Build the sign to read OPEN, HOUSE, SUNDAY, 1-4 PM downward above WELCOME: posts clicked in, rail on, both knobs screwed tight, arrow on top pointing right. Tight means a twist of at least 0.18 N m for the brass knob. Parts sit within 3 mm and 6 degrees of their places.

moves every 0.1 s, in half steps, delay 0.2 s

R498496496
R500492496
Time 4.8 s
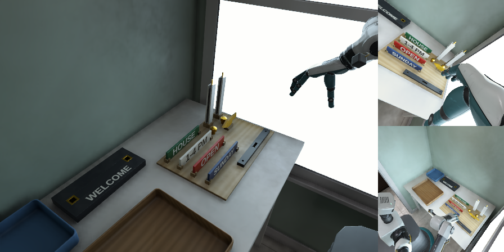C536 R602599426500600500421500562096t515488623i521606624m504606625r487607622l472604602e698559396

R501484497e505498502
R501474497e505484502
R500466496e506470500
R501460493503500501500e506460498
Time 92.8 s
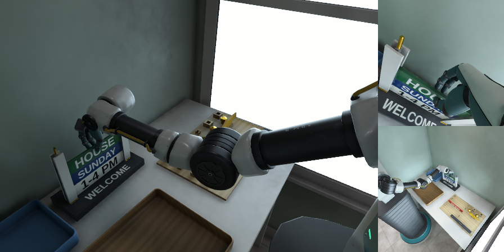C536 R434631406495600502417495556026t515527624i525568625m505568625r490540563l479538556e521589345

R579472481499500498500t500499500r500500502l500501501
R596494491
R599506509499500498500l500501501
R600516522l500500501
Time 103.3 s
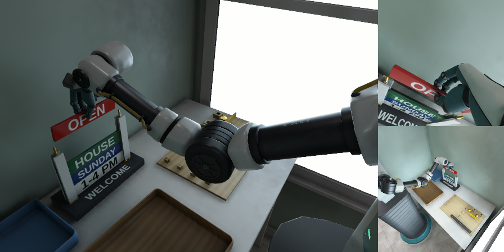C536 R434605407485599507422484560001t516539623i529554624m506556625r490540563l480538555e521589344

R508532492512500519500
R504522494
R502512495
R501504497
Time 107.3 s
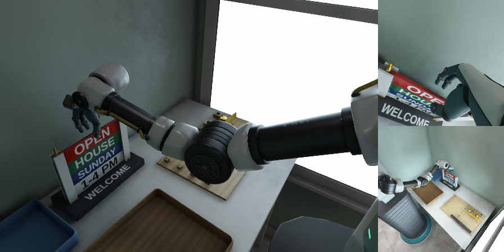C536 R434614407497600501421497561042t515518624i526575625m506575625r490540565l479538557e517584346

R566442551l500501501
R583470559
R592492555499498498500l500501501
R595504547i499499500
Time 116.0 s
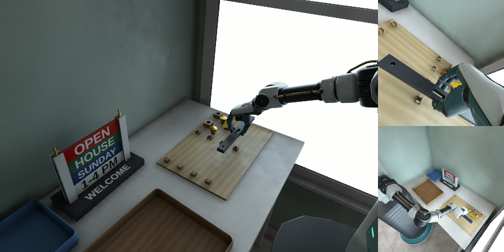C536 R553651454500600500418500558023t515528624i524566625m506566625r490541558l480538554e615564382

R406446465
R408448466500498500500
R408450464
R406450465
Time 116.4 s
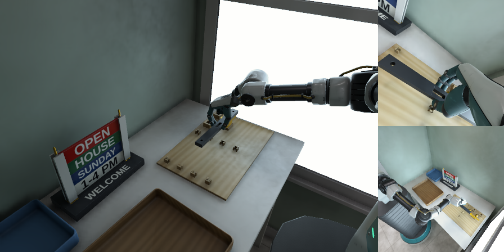C536 R531638447500600500418500558023t515528624i524566625m506566625r490541558l480538554e610571381

R407450463
R406450461
R406452461
R409454462
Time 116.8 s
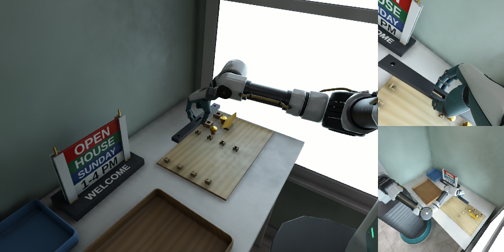C536 R510628439500600500418500557023t515528624i524566625m506566625r490541558l480538554e595586378

R409454462
R408454460
R407456458
R407456458
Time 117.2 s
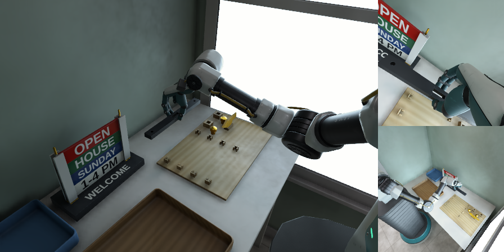C536 R490619431500600500418500557023t515528624i524566625m506566625r490541558l480538554e570596371

R407456458501498502500
R407460458
R406462456
R408464456
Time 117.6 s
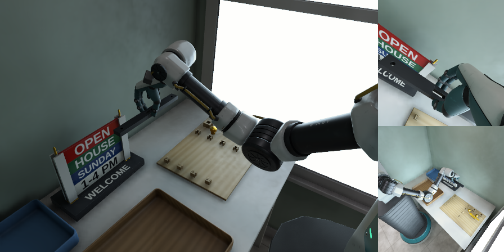C536 R473611424500600500418500557023t515528624i524566625m506566625r490541558l480538554e552596365

R408464456
R406470454
R406480454
R410492455
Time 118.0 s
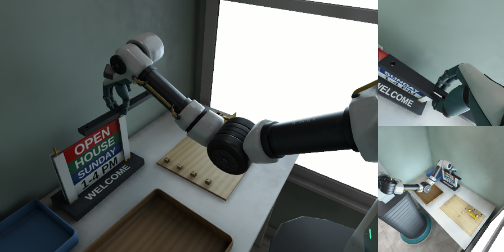C536 R452604415500600500418500557023t515528624i524566625m506566625r490541558l480538554e530590356

R431510464
R460526477
R485522489
hold
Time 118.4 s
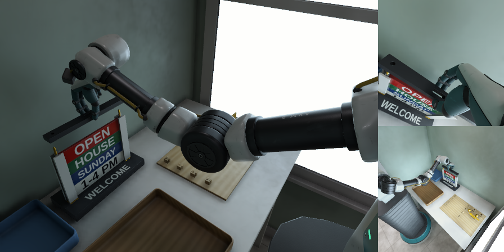C536 R434606407500600500418500557023t515528624i524566625m506566625r490541558l480538554e516580347

hold
hold
hold
hold
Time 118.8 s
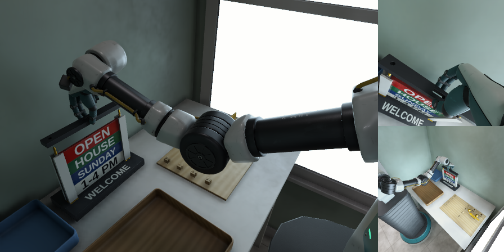C536 R434607407499600500418500557023t515528624i524566625m506566625r490541558l480538554e515580347

hold
hold
R504496498
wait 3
R500500496500498500500
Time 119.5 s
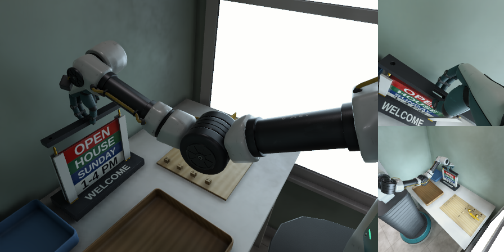C536 R434607407499600500418500557023t515528624i524566625m506566625r490541558l480538554e516580347

R500504496
R501510497
R501516497
R501514497
R501508497
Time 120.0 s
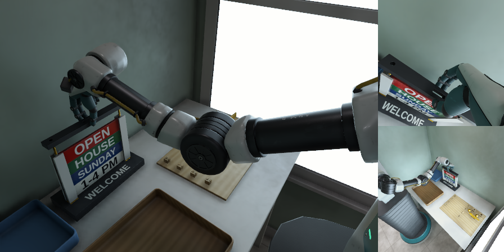C536 R434610407500600500417500556023t515528624i524566625m506566625r490541558l480538554e516581347

R501504497
R503504497
hold
R500498496
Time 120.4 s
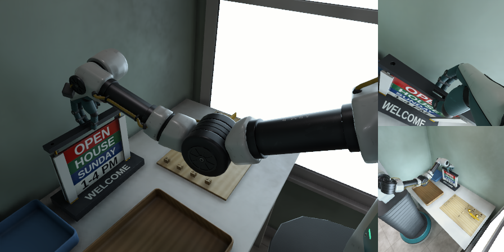C536 R434612407499600500417500556023t515528624i524566625m506566625r490541558l480538554e516582347

hold
hold
R501508497
R503518497501498502500
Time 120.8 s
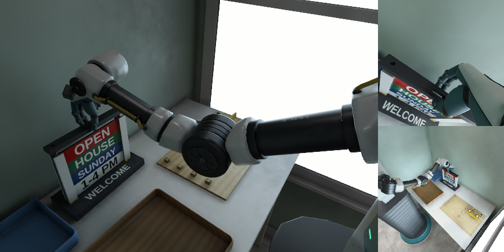C536 R434613407499600500417500556023t515528624i524566625m506566625r490541558l480538554e516582347

R503518497
R501510497
hold
hold
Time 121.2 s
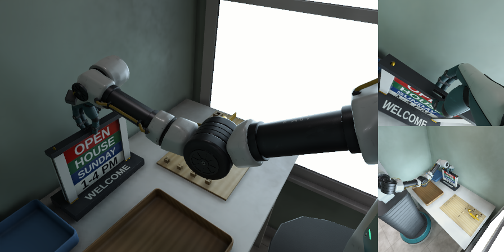C536 R434617407499600500417499555023t515528624i524566625m506566625r490541558l480538554e517583346

hold
R501498497t501508498i499496499m500496498l500500501
R501500497t500501500i500499500m500499500l500500501
Rt500498500i500502500m500502500l501500500
R503496497t500496500i500504500m500504500l501500500
R501484497t500491500i500510500m500510500r500500502l500500501
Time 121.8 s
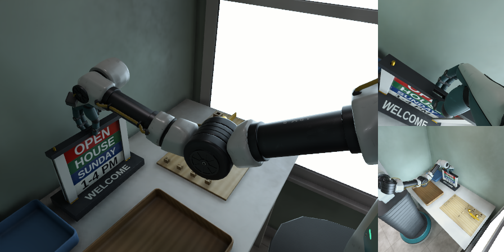C536 R434617407499600500417499555025t515526625i524566626m507566625r490541558l479538554e517583346

R504466498i500508500r500499504l500500503
R512448502500504500500t500495500i500505500m500505500
R528442504500510500500
R557456511500520500500r500500502l500500501
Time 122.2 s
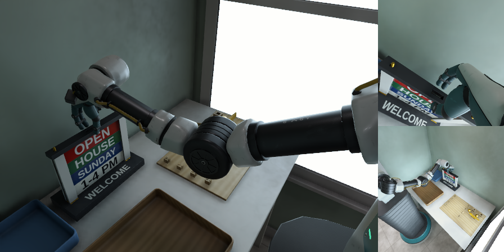C536 R434615407499600500417499555040t515519625i524575626m507574625r490540559l479538555e517583347

R585480521499528498500r500500502l500500501
R598500527499534498500r500500502
R599510526500536500500r500500502l500501501
R597516525500534500500t500501500r500500502
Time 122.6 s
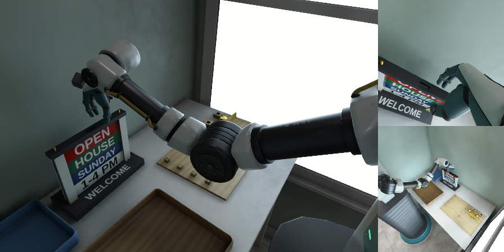C536 R447606411499600500427499569043t515518625i524576626m507576625r490540563l479538558e525591349

R595520526499534498500r500500502l500501501
R594524524499534498500l500501501
R594526524499534498500r500500501
R592528525499532498500
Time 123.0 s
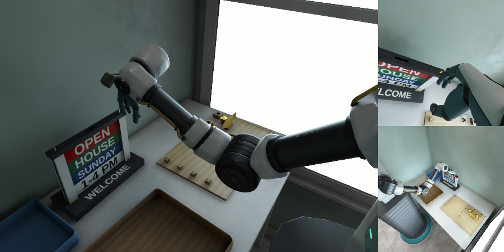C536 R466610416498600500445499583042t515518625i524576626m507576625r490540565l479539559e536598351

R595530526499532498500
R592532525502532499500
R592534523502532499500
R589536522500532500500
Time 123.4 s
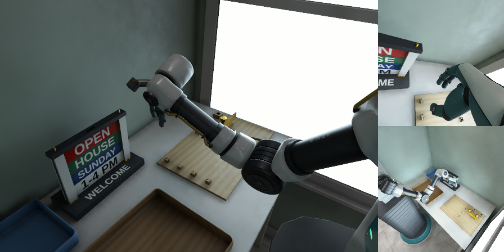C536 R488618423499600500470500595042t515519625i524576626m507576625r490540566l478539559e557605356

R587538523499532498500
R585542523499530498500
R580546521500528500500
R561544516500522500500
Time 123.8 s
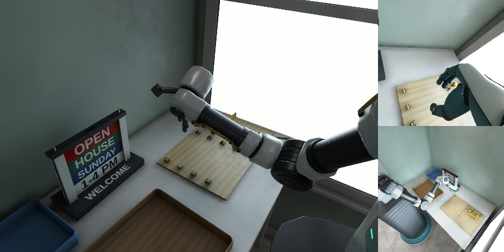C536 R507627428499600500493500600042t515519625i524576626m507576625r490540566l478539559e575606360

R540536507500514500500
R518520501
hold
R499498498
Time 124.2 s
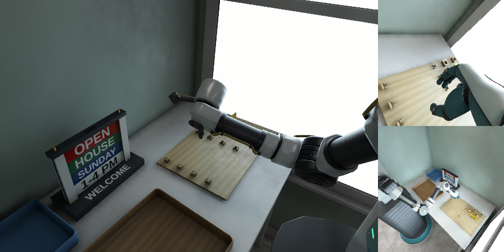C536 R519636431499600500507500600042t515519625i524576626m507576625r490540566l478539559e584605361

hold
hold
B498497504
B495493511
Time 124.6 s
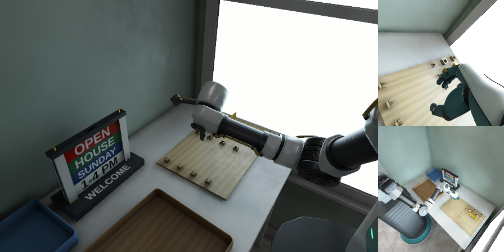C536 R519636431499600500507500600042t515519625i524576626m507576625r490540566l478539559e584605361

R500496500500502500500 B492488518
B488483525
B485478531
B483474537
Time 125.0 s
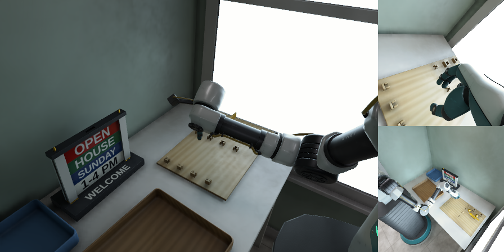C536 R516636432499600500504500600042t515519625i524576626m507576625r490540566l478539559e583605363

B481471543
B480469546
B478466550
B478465551
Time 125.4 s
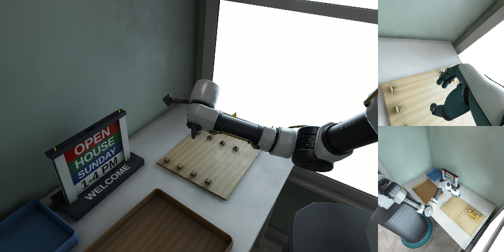C536 R510636433499600500492500600042t515519625i524576626m507576625r490540566l478539559e584605372

B477464552
B478465551
B478466550
B479468546
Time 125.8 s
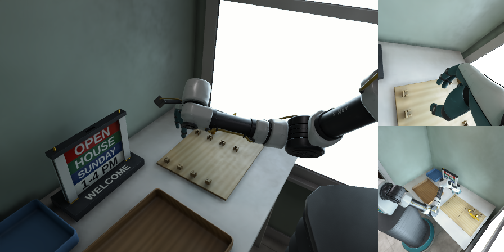C536 R500636434499600500477500597042t515519625i524576626m507576625r490540566l478539559e583605384

B481471543
B483473539
B486478533
B488482526
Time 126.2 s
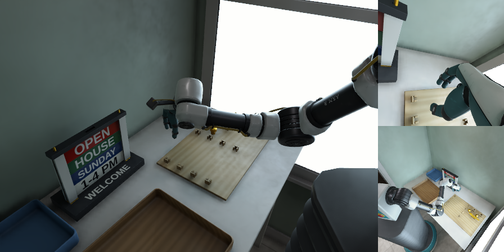C536 R492636432499600500463500593042t515519625i524576626m507576625r490540566l478539559e580605396

B491487520
B494492512
hold
hold
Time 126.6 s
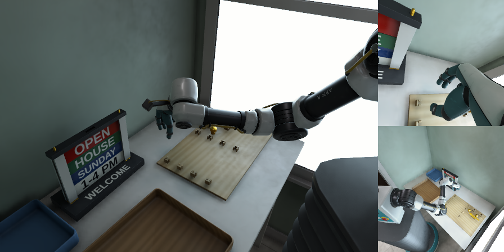C536 R487636432499600500456500590042t515519625i524576626m507576625r490540566l478539559e578605402

hold
hold
hold
hold
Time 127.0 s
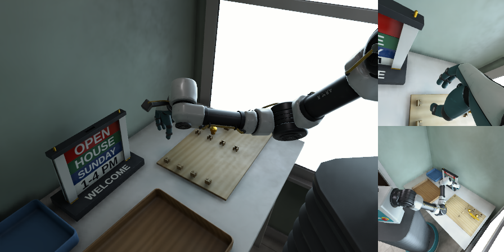C536 R487636431499600500456500590042t515519625i524576626m507576625r490540566l478539559e578605402

hold
hold
hold
R524504521500512500500
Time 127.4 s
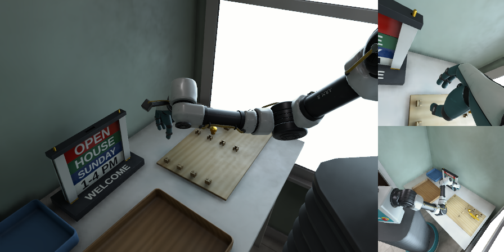C536 R487636432499600500456500590042t515519625i524576626m507576625r490540566l478539559e578605403

R548510547500522500500
R563516565500530500500
R570516571500532500500
R571518572500534500500
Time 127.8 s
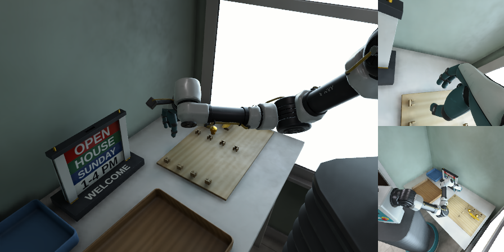C536 R495639440499600500469500595042t515519625i524576626m507576625r490540566l478539559e584601410

R569516569500534500500
R569518567501534497500
R568518571501534497500
R568516571500534500500
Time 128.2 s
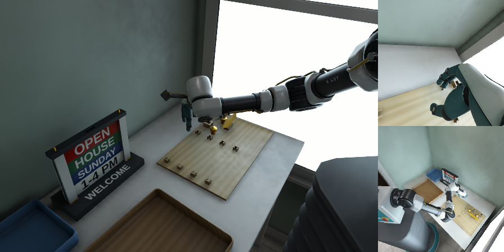C536 R510644456499600500494500600042t515519625i524576626m507576625r490540566l478539559e594590423

R568516570500534500500
R570518571500536500500
R570518571502536499500
R570516571501534497500
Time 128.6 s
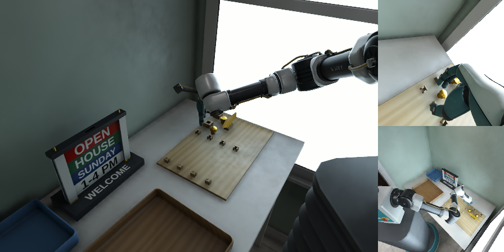C536 R523648469499600500516501599042t515519625i524576626m507576625r490540566l478539559e598580430

R568516571499534498500
R568516570500534500500
R565516564502532499500
R556512553502526499500
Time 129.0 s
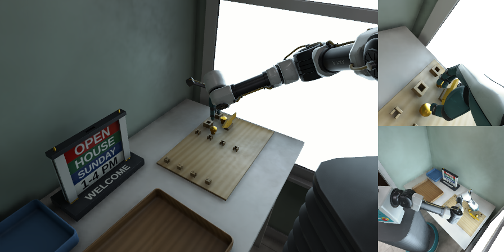C536 R538653486500600499541501591042t515519625i524576626m507576625r490540566l478539559e599573434

R542508539500520500500
R524502521
hold
R500494496502500499500
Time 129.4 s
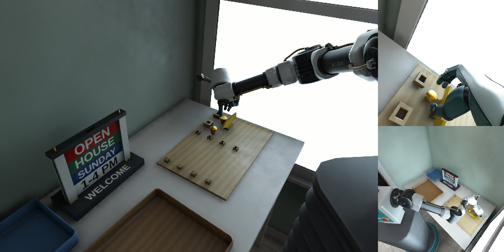C536 R549656497499600499557501582042t515519625i524576626m507576625r490540566l478539559e598575433

R500494496
R501496497
R500508496
R500520496
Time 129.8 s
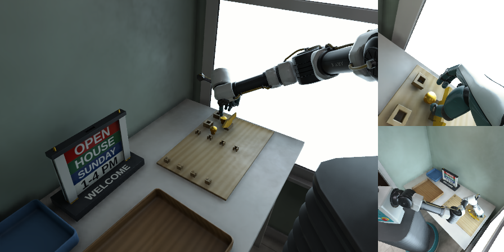C536 R549656497500600500557500582042t515519625i524576626m507576625r490540566l478539559e598575432

R500530494
R500534496
R500528496
R500518496
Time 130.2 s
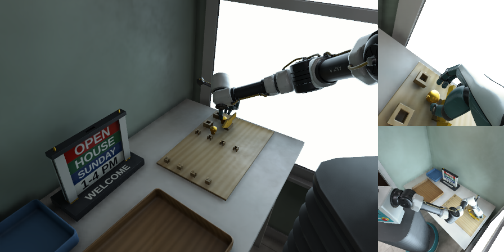C536 R549662497500600500557500582042t515519625i524576626m507576625r490540566l478539559e596581429

hold
R500498496
hold
R501496497
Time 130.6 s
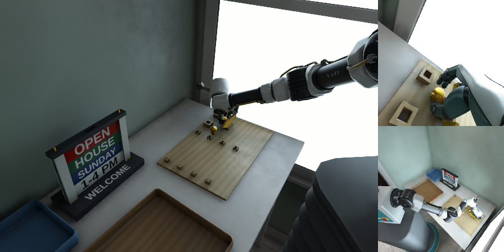C536 R549666496500600500557500582042t515519625i524576626m507576625r490540566l478539559e593586425

hold
Rt500505500i500494500m500494500
Ri500489500m500489500
R501496497t500505500i500494500m500495500
Rt500505500i500494500m500494500
R500496496t499505500
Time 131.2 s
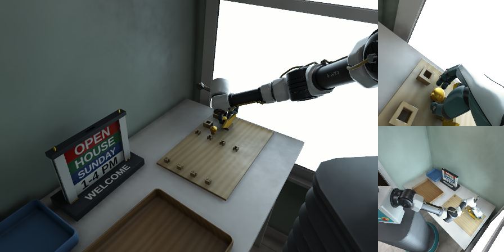C536 R549666497500600500557500582031t515523625i524568626m507568626r490540566l478539559e593587425

Rt499505500
Rt501510497i499495498m499496498r500500499
Rt502520493i498489496m499491495r500500497l501500497
Rt502521493m499490495
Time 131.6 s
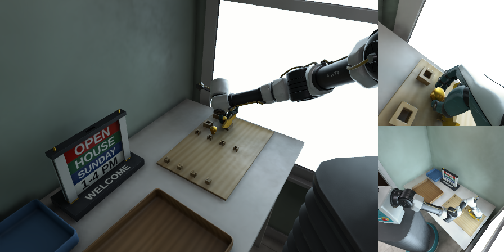C536 R549666496500600500557500582025t515526625i524566626m507566626r490540566l478539559e593587425

Rr500500497
Rt502526491i498486496m500489496r500500497l501500498
Rt503527490i498486495m500488495l500500498
Rt503528490i498485495m500487495r500500497l500500498
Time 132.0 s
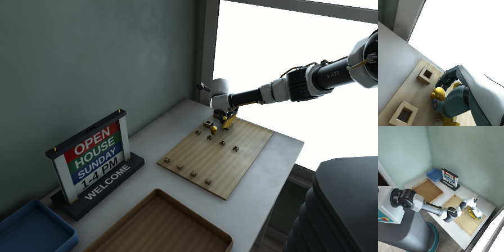C536 R549666496500600500557500582022t515528624i523565625m506564624r490540562l479539556e593587425

Rt503526491r500500497l500500498
Rt502523492i499487496m500489496l500501498
Rt502520494i499489497m500491497r499501498l500501498
Rt501516496i499491498m500493498l500501498
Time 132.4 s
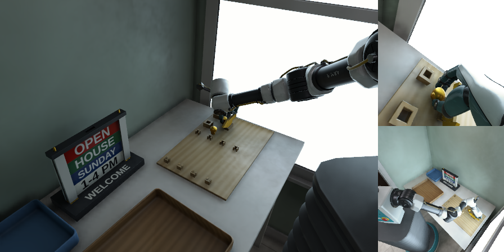C536 R549666496500600500557500582021t515528624i523564625m506564625r491540559l479540553e593587425

Rt501513497i499493498m500494498
R498494496t501509498i499495499m500496499r500501499l500501499
Rt501507498i499496499m500497499l500501499
Rt501505498i499497499m500498499r500502499l500501500
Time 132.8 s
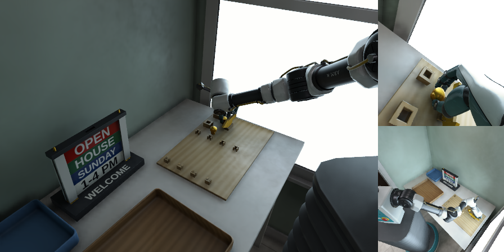C536 R549666496500600500557500582022t515527624i524564625m506565625r490541557l478541552e593587425

Rt500504499i499497499r500501501l500500501
Rt501507499i499496499m500497499
Rl502497503
Rl502497502
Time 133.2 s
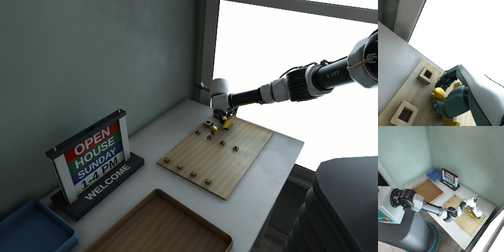C536 R549666496500600500557500582024t515526624i524565625m506565625r490542557l478542552e593587425

hold
hold
Rt500507498
hold
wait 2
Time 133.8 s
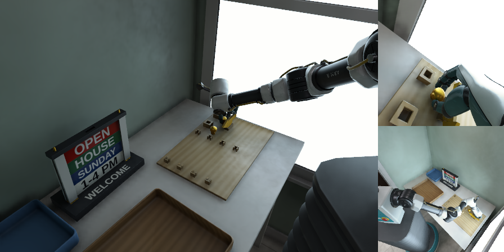C536 R549666496500600500557500582023t515526624i524565625m506565625r490542558l479539554e593587425

hold
hold
R501478497
R495462498500496500500
R470448495500482500500
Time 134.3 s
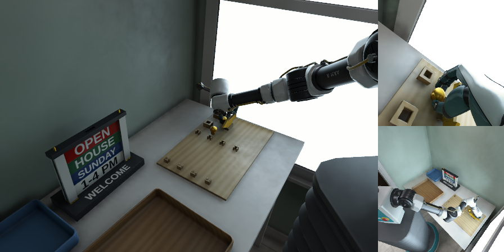C536 R549665496500600500557500582023t515526624i524565625m506565625r490542558l479539554e594586426

R442444491500466500500
R420440485500452500500
R410440476500444500500
R411438467500438500500
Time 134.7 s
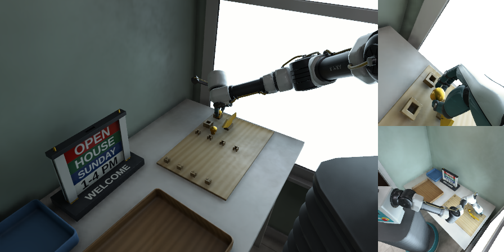C536 R540656496500600500542500591023t515526624i524565625m506565625r490542558l479539554e596580430

R417442461500438500500
R419444455500438500500
R423446454498440501500
R423448454498440501500
